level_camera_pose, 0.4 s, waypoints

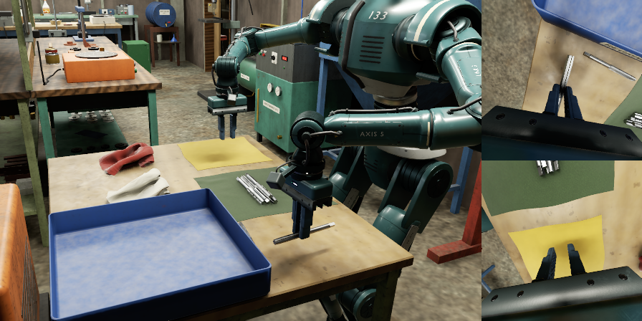R -35 427 1283, 1 100 1, -92 1 -40, 24. L 128 450 759, 0 100 0, -49 0 87, 11. Base. Camera 518, 1 37 93, 100 -2 0
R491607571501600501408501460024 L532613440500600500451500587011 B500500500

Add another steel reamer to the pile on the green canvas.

L526612461500600500492500600000
